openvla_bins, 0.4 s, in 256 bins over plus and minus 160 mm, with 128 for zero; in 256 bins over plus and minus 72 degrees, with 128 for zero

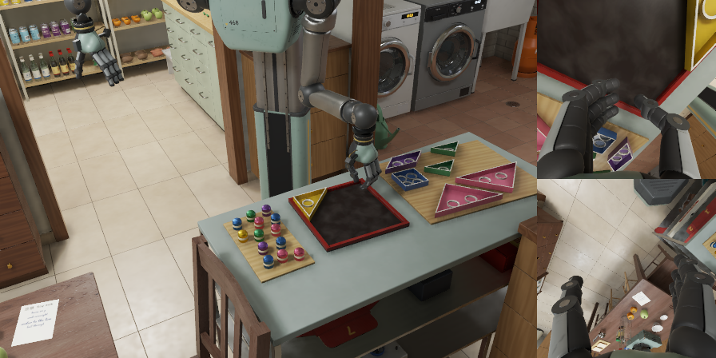R -547 -326 1613, 6 84 54, 92 17 -36, 126, tips 0 -75 145, 23 74 147, 0 74 147, -23 74 147. L 304 4 1657, 6 83 55, -74 -34 59, 21, tips 0 20 144, 23 -18 146, 0 -18 146, -23 -18 146. Base. Camera 1817, -6 -84 -54

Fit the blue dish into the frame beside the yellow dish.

128 128 128 128 128 128 255 128 128 128 128 128 128 128 128 128 128 128 128 209 115 142 130 148 142 42 128 128 128 128 128 128 128 128 128 128 128 128 128 128 128
